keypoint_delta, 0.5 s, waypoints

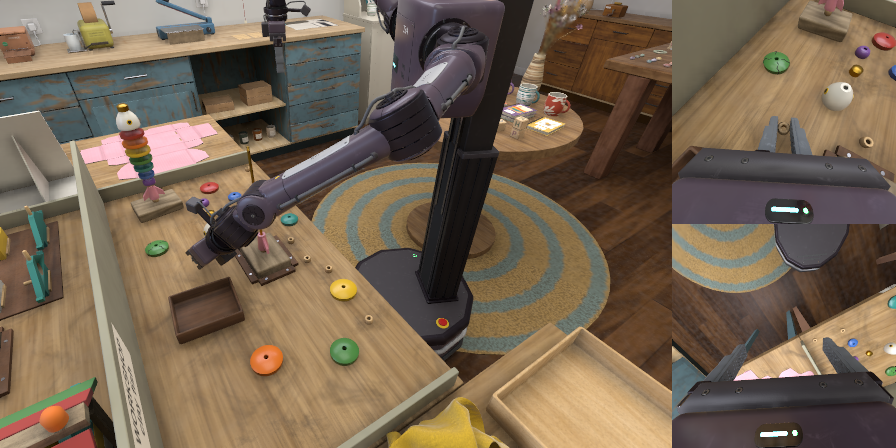R -174 317 1226, -1 100 0, 12 1 -99, 110. L -310 587 635, -59 71 39, 55 0 84, 17. Camera 626, 0 61 79, 100 0 0

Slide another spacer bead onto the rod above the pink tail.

R500500500 L498316501494500492501500498
